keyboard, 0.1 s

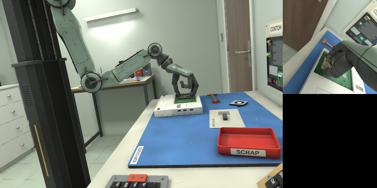R 192 224 1011, 0 100 0, 97 0 -26, 42, tips 20 25 149, 30 86 150, 8 87 150, -14 48 79. Base. Camera 273, -3 19 98, 99 14 0

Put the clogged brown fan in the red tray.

> x5 index 0 -1 0
